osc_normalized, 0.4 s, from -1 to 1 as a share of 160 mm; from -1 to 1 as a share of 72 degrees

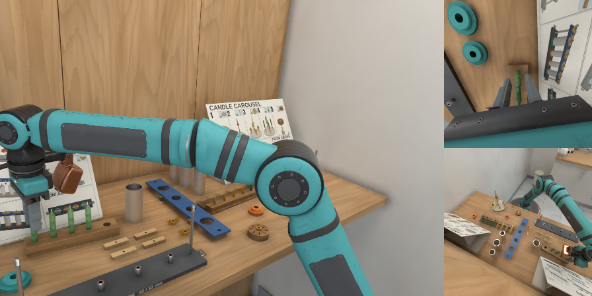R 795 431 76, 0 -1 -100, 99 -10 0, 29. Camera 56 700 517, 59 -74 -32, -77 -64 8

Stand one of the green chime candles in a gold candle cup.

[0.000, 0.000, -0.004, 0.007, 0.000, 0.000, 0.84]
